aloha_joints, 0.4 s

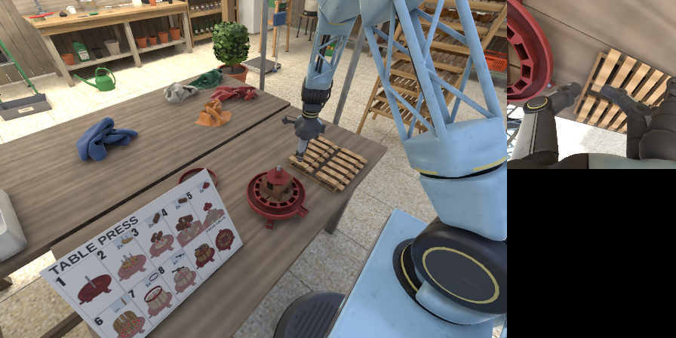R joints 14 39 -26 115 29 32 13, 543 -340 116, 0 -2 -100, 29 -96 2, 36, tips 0 -31 176, 30 125 157, 0 29 178, -30 123 158. Torso joints 554. Camera 219 372 744, 46 -55 -70, -76 -65 2
[0.239, 0.672, -0.455, 2.012, 0.507, 0.558, 0.230, 0.24, 0.000, -0.031, 0.176, 0.030, 0.125, 0.157, 0.000, 0.029, 0.178, -0.030, 0.123, 0.158, 0.554]

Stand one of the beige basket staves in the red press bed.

[0.205, 0.784, -0.543, 1.988, 0.685, 0.532, 0.602, 0.23, 0.000, -0.031, 0.176, 0.030, 0.124, 0.157, 0.000, 0.028, 0.178, -0.030, 0.125, 0.156, 0.554]
